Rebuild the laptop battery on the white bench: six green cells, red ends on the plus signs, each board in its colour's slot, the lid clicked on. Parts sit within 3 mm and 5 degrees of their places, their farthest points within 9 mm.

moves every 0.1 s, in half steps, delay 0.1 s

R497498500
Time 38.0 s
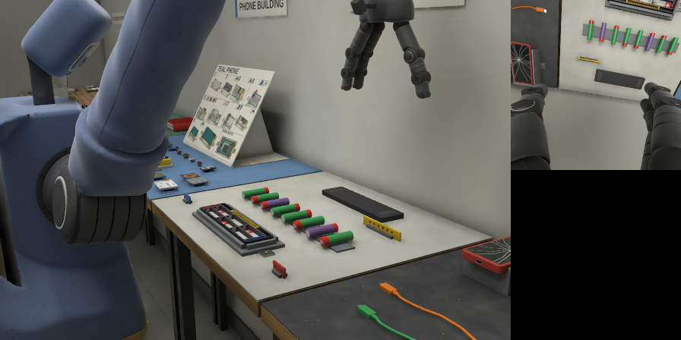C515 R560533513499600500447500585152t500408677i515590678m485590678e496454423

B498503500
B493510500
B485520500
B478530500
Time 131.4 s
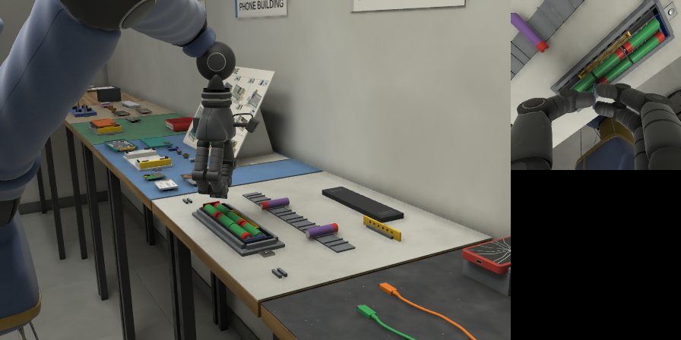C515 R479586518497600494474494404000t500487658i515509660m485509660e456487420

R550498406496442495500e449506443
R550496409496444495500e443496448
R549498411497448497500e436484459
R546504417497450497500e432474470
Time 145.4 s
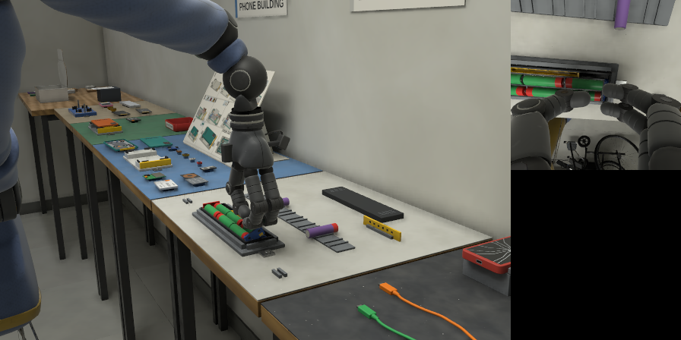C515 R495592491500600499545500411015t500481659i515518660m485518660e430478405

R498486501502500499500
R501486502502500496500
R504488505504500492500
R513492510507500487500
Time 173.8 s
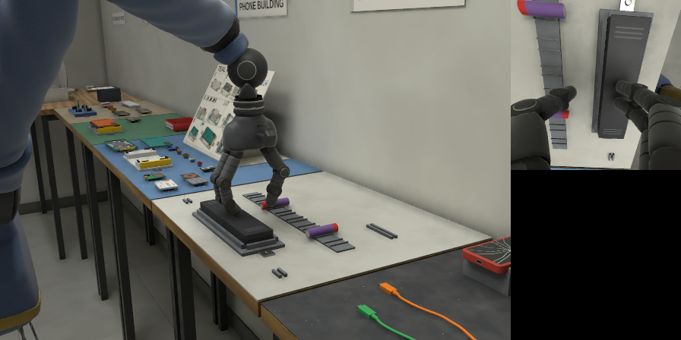C515 R495590516499600499410499456063t500456677i515542677m485542677e445475422

R498524501i500500502m500500502
hold
hold
R497510500t500491500i500510503m500510503
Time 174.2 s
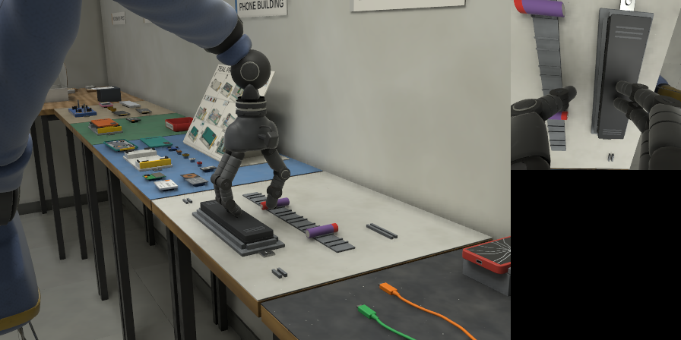C515 R495591516497600498411496455063t500456677i515542677m485542677e446475424

R497496500t500483500i500522502m500522502
R494472499t500478500i500532501m500532501
R490444498i500532498m500532498
R480416498i500511498m500512498
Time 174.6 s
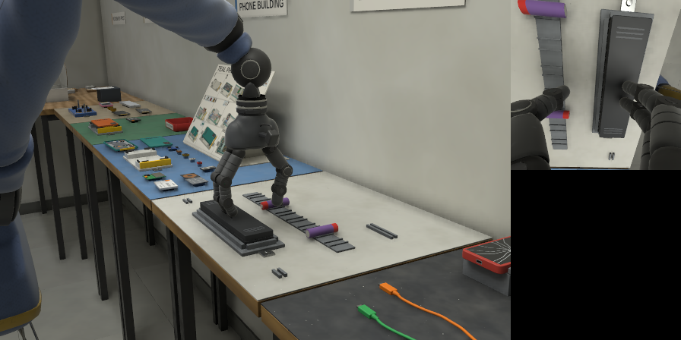C515 R496589516498600499410497456096t500441677i515560679m485560679e444474423

R472404500i500497499m500497499
R466408499i500492500m500492500
R462420497m500494501e457480491
R461430496
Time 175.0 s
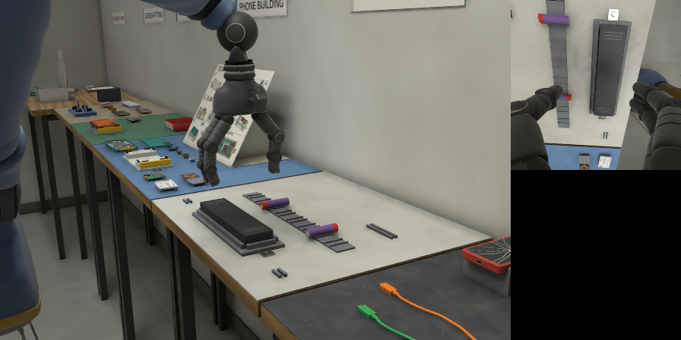C515 R491571516500600500410500456113t500433677i515569678m485569678e433468421

R462436497i500498500m500498500
R472450500
R480468501
R490484500
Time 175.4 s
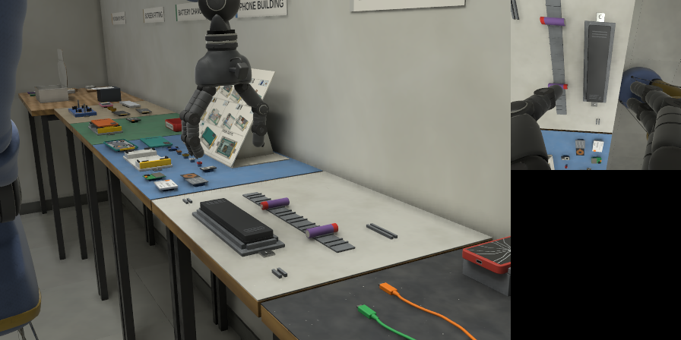C515 R484558515500600500410501456110t500433677i515566678m485566678e425464420

hold
hold
hold
hold
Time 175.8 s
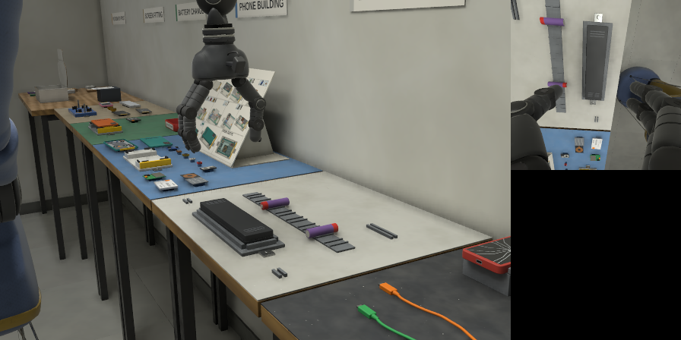C515 R483556515500600500410500456110t500433677i515566678m485565678e423463420

hold
hold
hold
hold
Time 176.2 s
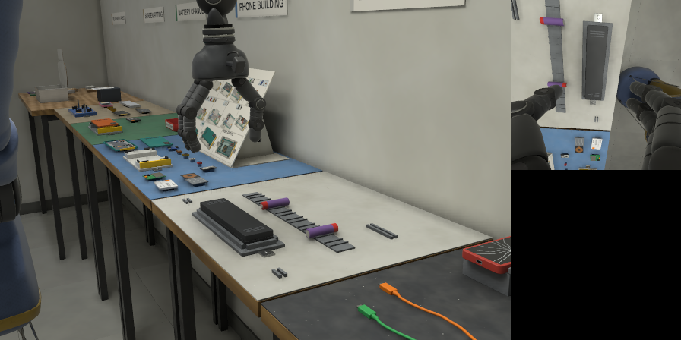C515 R483556515500600500410500456110t500433677i515566678m485565678e423463420

hold
hold
hold
hold
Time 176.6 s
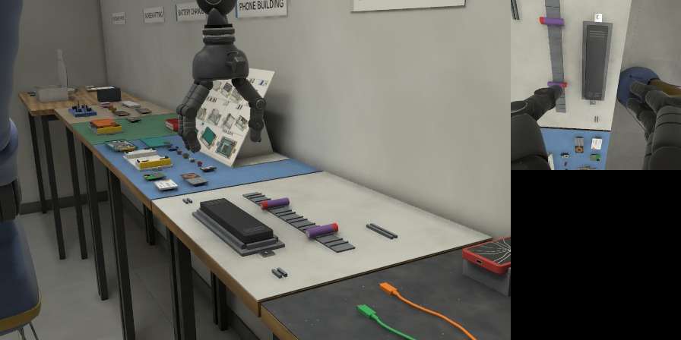C515 R483556515500600500410500456110t500433677i515566678m485565678e423463420

done
